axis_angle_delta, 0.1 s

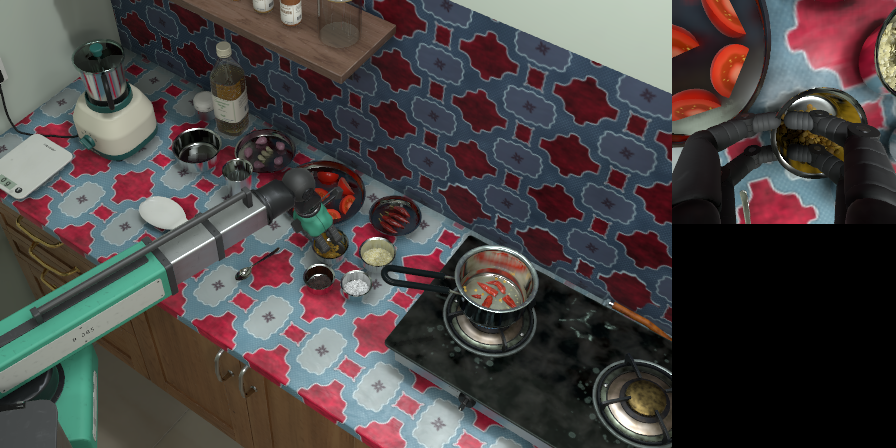R 416 -643 824, 12 -21 -97, -87 -49 0, 2, tips 18 -10 131, 18 8 130, -18 10 131, -18 -9 131. Camera -875 -470 2481, 62 -10 -78, -16 -99 0

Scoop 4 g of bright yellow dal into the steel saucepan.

position: 0.0 0.0 -0.3; rotation: 0.87 0.50 0.00 2.5; gripper: 0.0; thumb: 0.0 0.7 -0.5; index: 0.0 -1.0 -0.6; middle: 0.0 -1.2 -0.7; ring: 0.0 1.3 -0.7
